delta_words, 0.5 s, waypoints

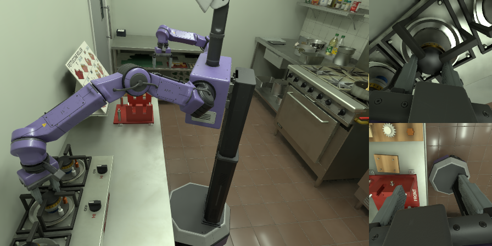R -100 524 1444, 0 100 0, 95 0 32, 94. L -383 626 481, 0 100 0, 59 0 81, 44. Base. Camera 771, 5 55 83, 100 -9 0

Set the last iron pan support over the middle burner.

R right 1 away 1 tipaway 0 L right 1 up 1 away 1 tipaway 0 open 18 B500500500
